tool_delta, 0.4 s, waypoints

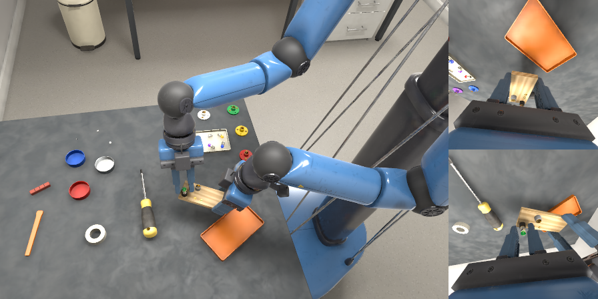R -38 695 381, 8 93 -37, 98 -2 17, 22. L 55 720 361, -35 93 9, -28 -1 -96, 49. Camera 809, 7 81 58, 100 -8 0

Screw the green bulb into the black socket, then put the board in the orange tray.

R492501501502543500500 L500500500500500500490
